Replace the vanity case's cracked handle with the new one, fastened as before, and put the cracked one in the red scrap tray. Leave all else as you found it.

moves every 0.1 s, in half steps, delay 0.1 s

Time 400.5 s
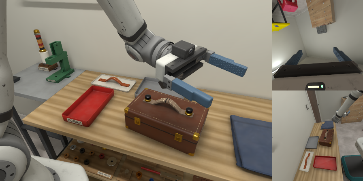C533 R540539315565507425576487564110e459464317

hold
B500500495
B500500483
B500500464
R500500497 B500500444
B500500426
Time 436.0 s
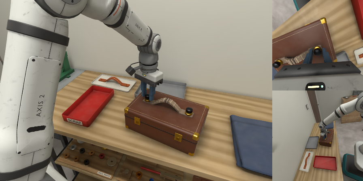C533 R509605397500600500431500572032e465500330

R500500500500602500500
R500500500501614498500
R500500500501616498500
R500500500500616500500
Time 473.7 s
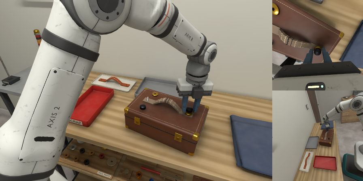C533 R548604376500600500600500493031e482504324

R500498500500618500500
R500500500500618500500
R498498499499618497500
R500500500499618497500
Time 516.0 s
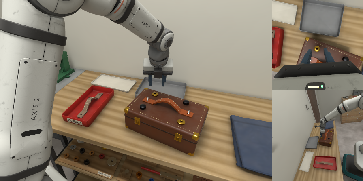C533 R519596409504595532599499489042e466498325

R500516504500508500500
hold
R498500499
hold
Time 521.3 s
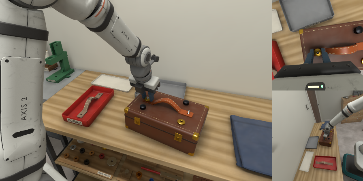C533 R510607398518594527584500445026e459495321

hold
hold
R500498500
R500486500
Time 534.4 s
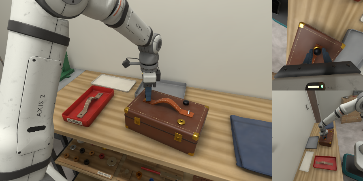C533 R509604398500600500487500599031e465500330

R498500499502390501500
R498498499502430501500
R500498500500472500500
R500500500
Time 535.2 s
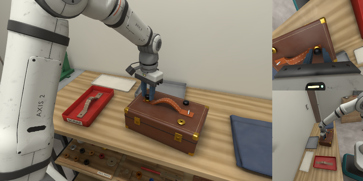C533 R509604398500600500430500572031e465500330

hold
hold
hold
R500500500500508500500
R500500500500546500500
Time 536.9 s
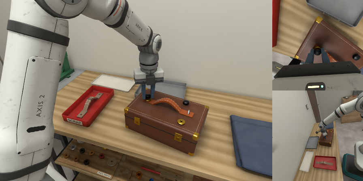C533 R509605397500600500600500505023e465500330

R501500503501618498500
R501500503499618497500
R501500503499616497500
R502500501499616497500
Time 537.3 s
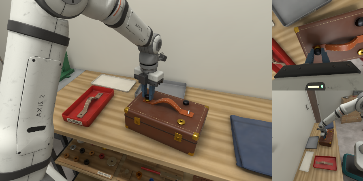C533 R509605397500600500570500429023e465500330

R502500501499618497500
R502500501499618497500
R502500501499618497500
R502500501499616497500
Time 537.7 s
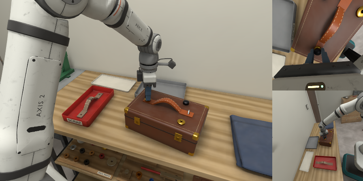C533 R509605397500600500495500400023e465500330

R502500501501616498500
R502500501501618498500
R502500501501618498500
R502500501499618497500
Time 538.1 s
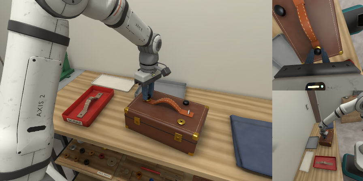C533 R509605397500600500423499437023e465500330

R502500501499618497500
R502500501501616498500
R500500500501610498500
R500500500501572498500
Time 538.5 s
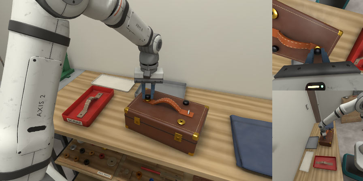C533 R509605397499600500401499514023e466500330

hold
hold
hold
R500500500498500499510
R500500500498500499509
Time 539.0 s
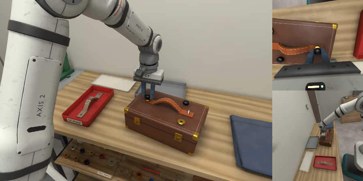C533 R509605397499600500406499535023e465500330

hold
hold
R500500500500476500500
R500500500500432500500
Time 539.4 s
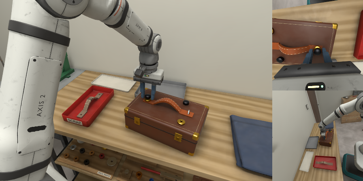C533 R509605397500600499406500534032e465500330

R500500500502396501500
R500498500501384503500
R501498498499384502500
R500500500500384500500
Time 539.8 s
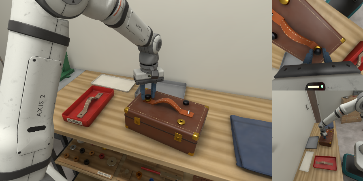C533 R509605397500600500407500464032e465500330

R500500500500382500500
R500500500499382502500
R500500500499382502500
R500500500499384502500
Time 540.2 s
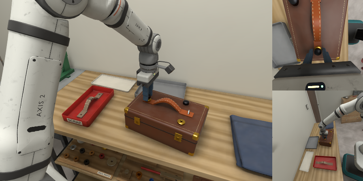C533 R509605398500600499464500407032e465500330

R500498500500384500500
R500500500501382503500
R500500500499382502500
R501500498499384502500
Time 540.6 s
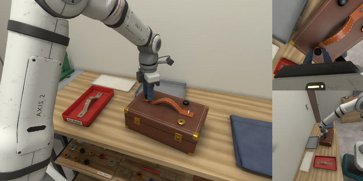C533 R509605398500600500545500410032e465500330

R500498500500384500500
R500500500502382501500
R500500500499382502500
R500500500499382502500
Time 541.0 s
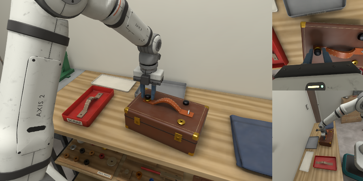C533 R509605398500600501596500473032e465500330

R500500500500382500500
R500500500500384500500
R498498499500384500500
R500498500499382502500
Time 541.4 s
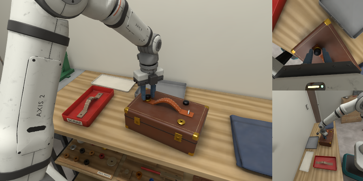C533 R509605398500600500585500553032e465500330

R501500498499382502500
R500500500499384502500
R500500500502384501500
R500500500502382501500
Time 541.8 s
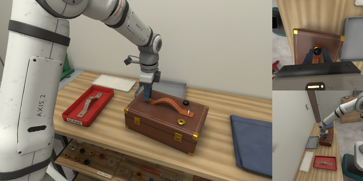C533 R509605398500600500518500598032e466500330

R500500500500382500500
R500500500499384502500
R498498499499408502500
R501498498500452500500
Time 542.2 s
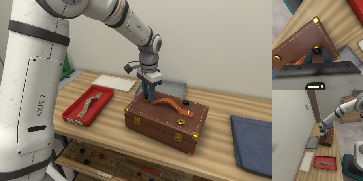C533 R509605398499600500440500580032e466500330

R500500500
hold
hold
R500498500500500500468
hold
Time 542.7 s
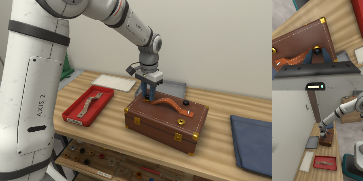C533 R509605398500600500431500573032e465500330

R500500500
hold
hold
hold
R500500500500526500500
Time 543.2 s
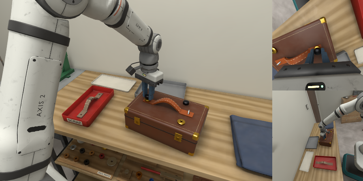C533 R509605397500600500431500572023e465500330

R500500500500570500500
R500500500500604500500
R500500500501614498500
R499500502501616498500
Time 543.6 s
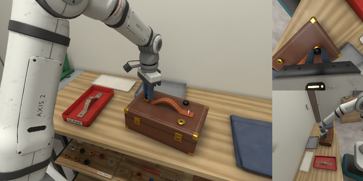C533 R509605397499600500466500594023e466500330

R499500502501618498500
R499500502501618498500
R499500502501618498500
R499500502501616498500
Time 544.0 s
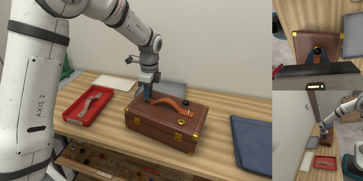C533 R509605397500600500547500588023e465500330

R499500502501616498500
R501500503501618498500
R501500503501618498500
R501500503501618498500
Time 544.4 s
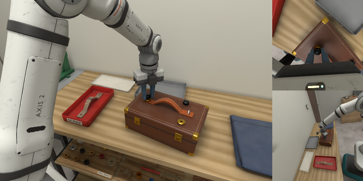C533 R509605397500600500597500525023e465500330

R501500503499616497500
R501500503499616497500
R503500504499618497500
R503500504499618497500
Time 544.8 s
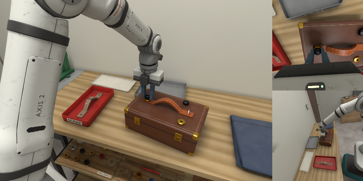C533 R509605397500600500584500445023e465500330

R503500504499618497500
R503500502499616497500
R503500502500616496500
R503500502499618497500
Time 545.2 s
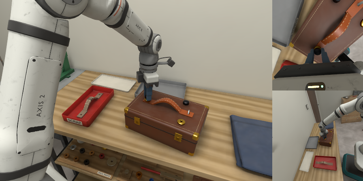C533 R509605397499600500516500401023e466500330

R503500502499618497500
R502500501499618497500
R503500499499616497500
R503500499499616497500
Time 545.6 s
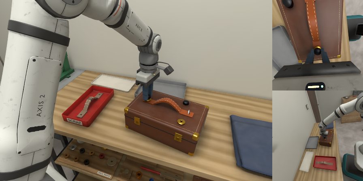C533 R509605397500600500437500422023e465500330

R503500499501618498500
R503500499501618498500
R501500498499618497500
R501500498499592497500
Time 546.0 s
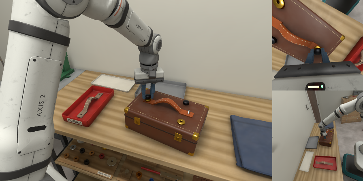C533 R509605398499600500400499494023e466500330

R500500500499548497500
hold
hold
hold
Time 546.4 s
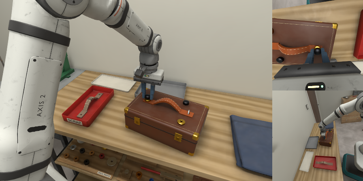C533 R509605398499600500407499535023e466500330

R500500500500500500510
R500500500500500500509
hold
hold
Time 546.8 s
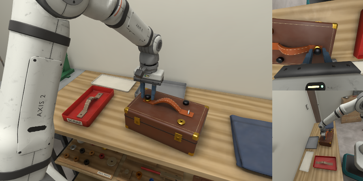C533 R509605398499600500407499536033e466500330

R500500500500474500500
R500500500500430500500
R500500500500398500500
R501500498500386500500
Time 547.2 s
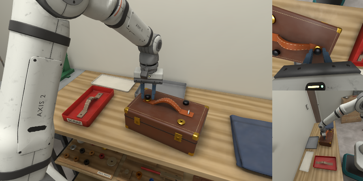C533 R509605398500600500400500505032e466500330

R501498498499382502500
R500498500499382502500
R500500500499382502500
R500500500500382500500
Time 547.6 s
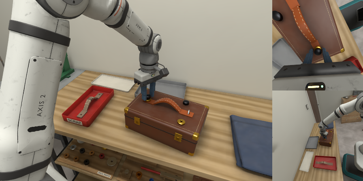C533 R509605398500600500429500430032e466500330

R500500500502384501500
R500500500501384503500
R501500498499382502500
R500500500500382500500
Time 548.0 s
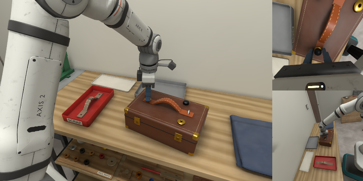C533 R509605398500600500504500400032e465500330

R498498499500382500500
R498498499499384502500
R500500500499384502500
R500500500500382500500
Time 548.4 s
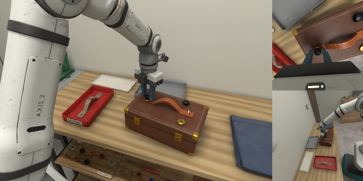C533 R509605397500600500577500436032e465500330

R500500500500382500500
R500500500499382502500
R500500500499384502500
R500500500500384500500
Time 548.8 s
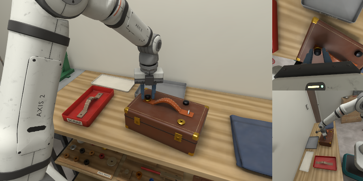C533 R509605398500600500599500514032e465500330

R500498500500382500500
R500500500499382502500
R500500500499382502500
R500500500502384501500
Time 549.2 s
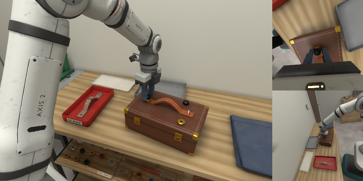C533 R509605398500600500556500583032e465500330

R500498500502384501500
R500500500500384500500
R500500500499382502500
R498500499499382502500
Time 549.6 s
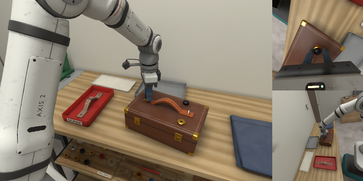C533 R509605398500600500477500597032e465500330

R501498498500408500500
R500500500500452500500
R500500500
hold
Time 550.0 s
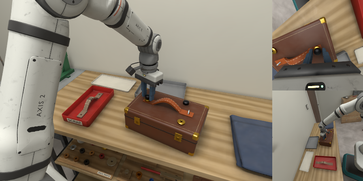C533 R509605398500600500431500572032e465500330

hold
R500498500500500500468
hold
R500500500
hold
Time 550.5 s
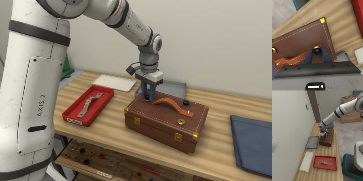C533 R509605398500600500431500572027e466500330

hold
hold
R498500499500526500500
R498500499500570500500
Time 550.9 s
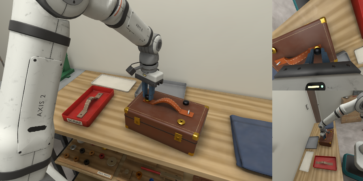C533 R509605398500600500432500573023e466500330

R498500499501604498500
R498500499501616498500
R497500501501618498500
R497500501500618500500
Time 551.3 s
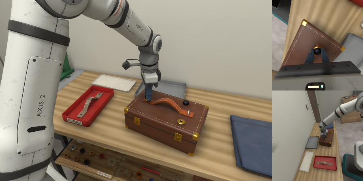C533 R509605397500600500496500600023e465500330

R499500502500618500500
R499500502500618500500
R499500502501618498500
R498500503501620498500
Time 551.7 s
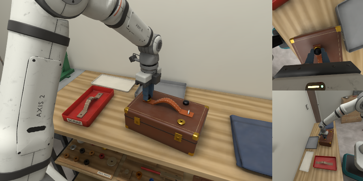C533 R509605397500600500571500571023e466500330

R498500503501620498500
R500500504501618498500
R500500504501618498500
R501500503501618498500
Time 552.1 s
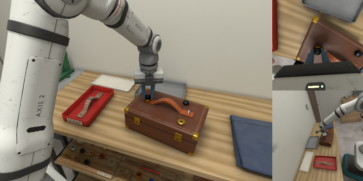C533 R509605397500600500600500495023e465500330

R501500503501618498500
R503500504501618498500
R503500504501620498500
R503500504499620497500
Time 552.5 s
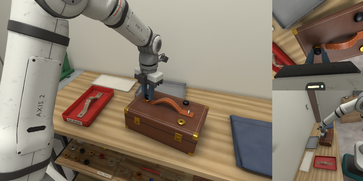C533 R509605397499600500564500423023e465500330

R503500502499618497500
R503500502499618497500
R503500502500620496500
R503500502499620497500
